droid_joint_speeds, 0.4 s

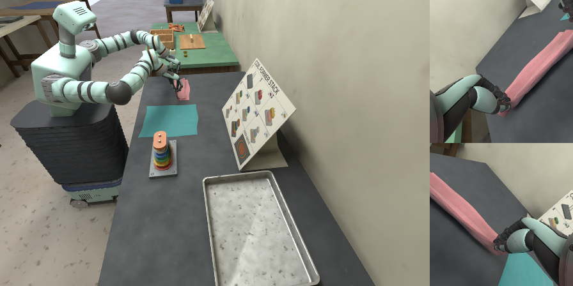R joints 106 52 -66 102 92 -106 109, 631 -77 857, 0 0 -100, 100 -5 0, 0, tips 11 39 104, 18 46 107, 3 52 104. L joints 104 62 -66 105 92 -95 95, 635 129 856, 0 0 -100, -100 5 0, 0, tips 12 -33 105, 19 -41 105, 3 -41 105. Torso joints 76. Base. Camera 692 -1129 1403, 11 73 -67, 99 -15 0

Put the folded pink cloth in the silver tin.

[0.32, -0.01, 0.10, -0.29, 0.30, -0.16, -0.18, 1.00, 0.000, 0.000, 0.000, 0.000, 0.000, 0.000, 0.000, 0.000, 0.000, 0.32, -0.03, 0.10, -0.28, 0.31, -0.20, -0.15, 1.00, 0.000, 0.000, 0.000, 0.000, 0.000, 0.000, 0.000, 0.000, 0.000, 0.000, 0.000, 0.000, 0.000]
